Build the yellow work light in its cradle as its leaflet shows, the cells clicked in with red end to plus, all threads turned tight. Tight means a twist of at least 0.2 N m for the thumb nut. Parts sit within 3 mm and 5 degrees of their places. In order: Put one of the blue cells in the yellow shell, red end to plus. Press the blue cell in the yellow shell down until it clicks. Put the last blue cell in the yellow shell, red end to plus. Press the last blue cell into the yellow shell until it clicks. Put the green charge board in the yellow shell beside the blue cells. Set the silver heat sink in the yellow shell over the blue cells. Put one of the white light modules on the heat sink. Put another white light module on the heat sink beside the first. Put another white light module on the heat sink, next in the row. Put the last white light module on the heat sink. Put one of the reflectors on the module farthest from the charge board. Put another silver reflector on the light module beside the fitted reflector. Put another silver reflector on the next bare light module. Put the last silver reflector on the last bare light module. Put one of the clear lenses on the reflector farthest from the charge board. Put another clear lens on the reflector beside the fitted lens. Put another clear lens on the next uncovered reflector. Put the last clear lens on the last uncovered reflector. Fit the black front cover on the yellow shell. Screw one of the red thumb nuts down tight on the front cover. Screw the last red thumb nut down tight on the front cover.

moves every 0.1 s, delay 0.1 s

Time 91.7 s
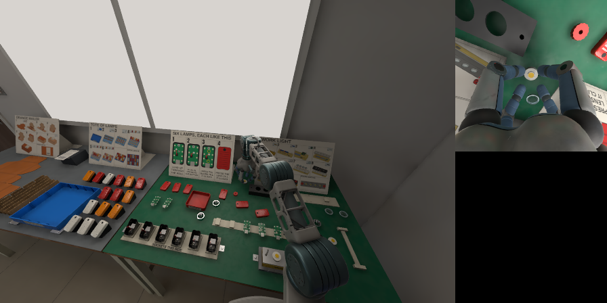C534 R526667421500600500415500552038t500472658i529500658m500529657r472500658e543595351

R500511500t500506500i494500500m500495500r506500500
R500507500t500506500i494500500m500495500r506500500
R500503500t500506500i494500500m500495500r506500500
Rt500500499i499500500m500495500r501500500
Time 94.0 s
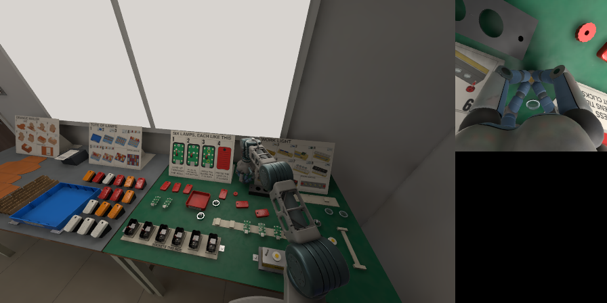C534 R526671421500600500415500553012t500485656i516500656m500516655r485500656e543596352

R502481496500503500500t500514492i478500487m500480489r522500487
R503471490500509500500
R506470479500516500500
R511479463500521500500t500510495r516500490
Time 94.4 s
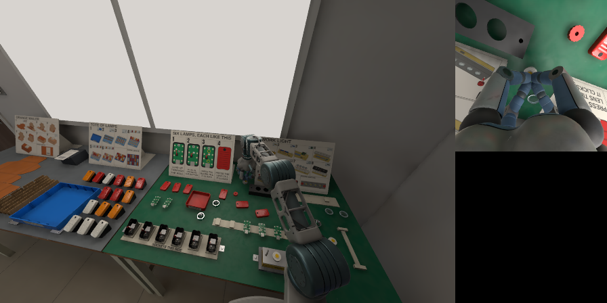C534 R526663419500600500418500557002t500490654i510500653m500510653r490500653e544591349

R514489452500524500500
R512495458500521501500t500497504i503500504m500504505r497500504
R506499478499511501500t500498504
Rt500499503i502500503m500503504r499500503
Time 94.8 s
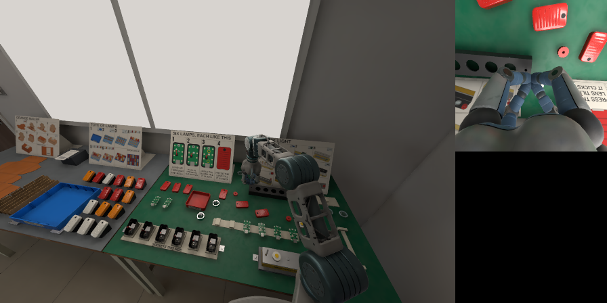C534 R531657403500600501440499580003t500489655i510500654m500511654r490500654e552576335

Rt500504501i497500501m500497501r503500501
Rt500506500i496500500m500495500r505500500
R500500500500500500500t500502500i501500500m500499500r501500500
R500500500t500484499i514500499m500513499r485500499
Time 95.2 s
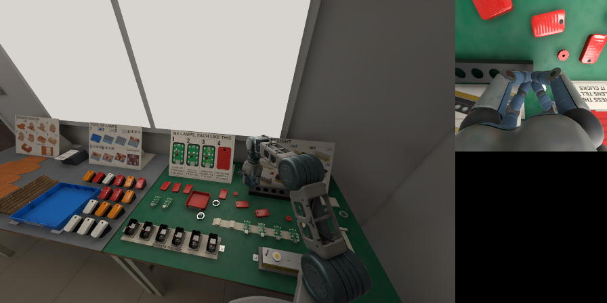C534 R532658401500600500442500581005t500489659i512500658m500513658r488500658e552575334

Rt500485498i520500499m500519499r480500499
Rt500482499
hold
Rt500494500
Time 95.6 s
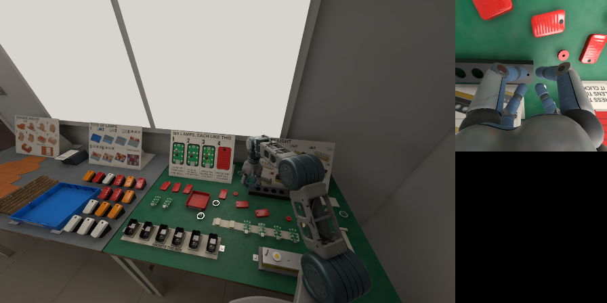C534 R532658401500600500442500581034t500474657i528500657m500527657r472500658e552575334

Rm500502500
Rr499500500
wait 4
R500494501500498500500t500501500i499500500m500499500r502500500
R499488505500495500500t500505498i492500497m500492497r509500497
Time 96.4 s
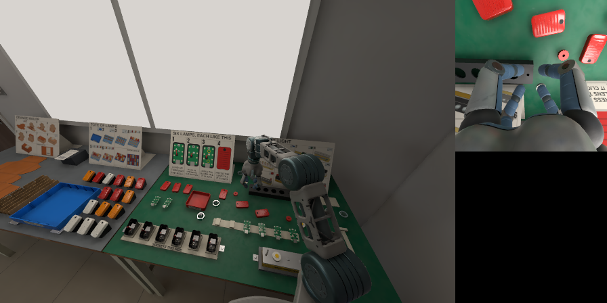C534 R532658401500600500442500581045t500468657i532500657m500532657r468500658e552575334

R495485517500491500500t500503500i497500500m500497500r503500500
R492486531500487500500t500506498i491500497m500491497r509500497
R489497539500484500500t500498501i503500501m500502501r498500501
R490511539500482499500t500499501i502500501m500502501
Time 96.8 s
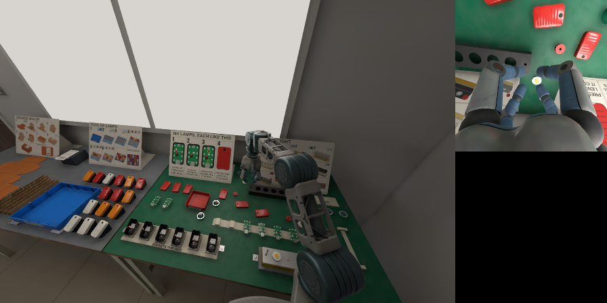C534 R530652408500600500432500574036t500472657i527500656m500527656r473500656e549578339

R493527528500483499500
R496536515500485500500
R499530505501489500500
R500520501501493500500
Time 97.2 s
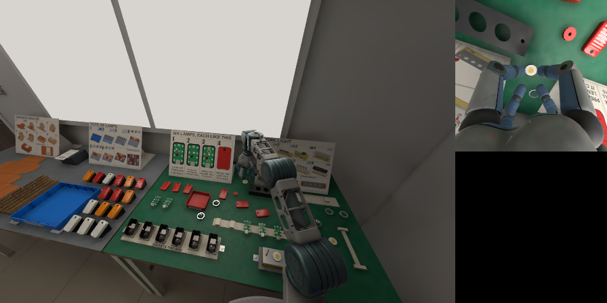C534 R527661420500600499416501555039t500471658i529500657m500529657r472500657e543591350

R499509500
R500503500501499500500
R500500500
hold
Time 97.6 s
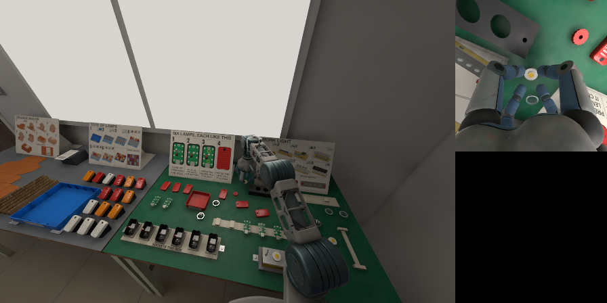C534 R526666420500600500413500549039t500471658i529500657m500529657r472500657e543593350

hold
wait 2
R500502500
R500505501
R500510500
